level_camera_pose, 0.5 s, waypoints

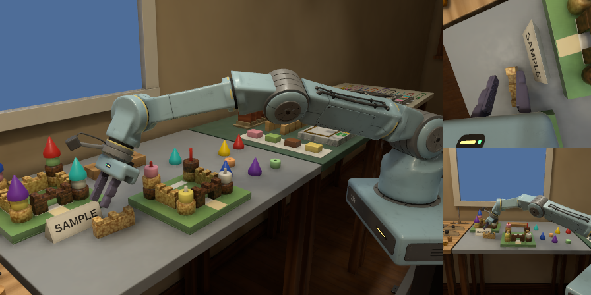R -260 354 701, -38 83 -40, -71 2 71, 33. Camera 439, 0 33 95, 100 -1 0
R435588425462583460429502571033

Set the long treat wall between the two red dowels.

R435601423460583461431501573033
